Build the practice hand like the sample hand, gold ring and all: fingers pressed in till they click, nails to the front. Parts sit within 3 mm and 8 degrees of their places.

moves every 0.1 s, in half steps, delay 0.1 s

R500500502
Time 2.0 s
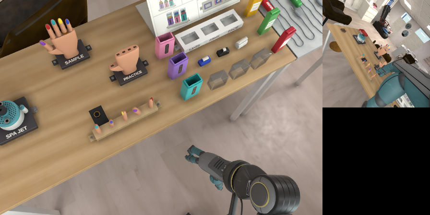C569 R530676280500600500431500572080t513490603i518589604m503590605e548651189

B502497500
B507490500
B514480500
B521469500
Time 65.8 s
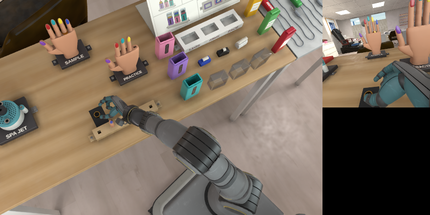C569 R453754346419557486483500599021t512516604i513563605m505536562e523666291

R482524499
hold
hold
hold
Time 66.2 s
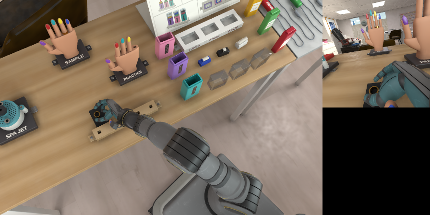C569 R449759345419557486483500599021t512516604i513563605m505536562e519670291

hold
hold
hold
R502498502
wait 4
R504502500
hold
R506504498
R506504498
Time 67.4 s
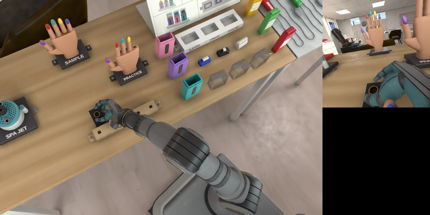C569 R449759345419557486483500599021t512516604i513563605m505536562e519670291

R506508498
R504510500
R502512502
R500512502
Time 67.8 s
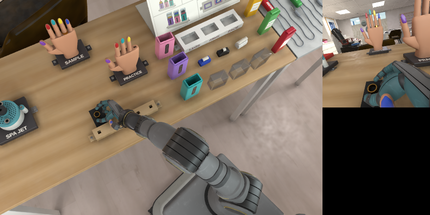C569 R450761345419557486483500599021t512516604i513563605m505536562e519670292

R500512502
R500510500
R500498500
R500498500t499501500
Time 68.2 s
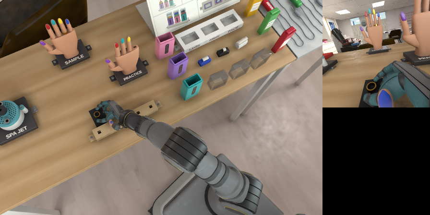C569 R450762345419557486483500599021t514516604i513563605m505536562e518672292

hold
Rt499501500
hold
Rt499500500
Rt499502500i500498500
R498500500t499505500i500495500
R496500500t500505500
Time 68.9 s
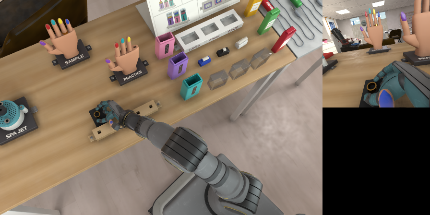C569 R450762345419557486483500599020t513517604i513562605m505536562e518671292

Rt500505500i500495500
Rt500504500i500495500
Rt499504500i500495500
Rt499504500i500495500
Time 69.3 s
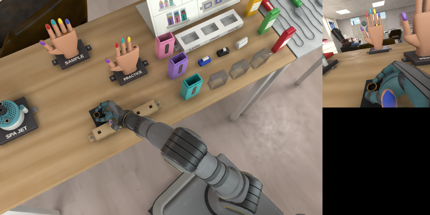C569 R449762345419557486483500599012t513522605i513556605m505536562e518671292

Rt499501500i500498500
Rt500505498i501495498m500500499
R500492502m500500497
R502482502t500506499i501495499
